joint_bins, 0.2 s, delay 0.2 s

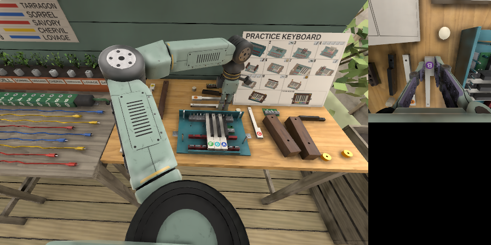R joints -33 107 93 99 73 84 25, 720 -154 26, 0 0 -100, -100 0 0, 22. Torso joints 573. Base. Camera 231 3 496, 62 2 -78, 4 -100 0

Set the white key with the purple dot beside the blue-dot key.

122 135 115 138 120 137 149 0 128 128 128 128
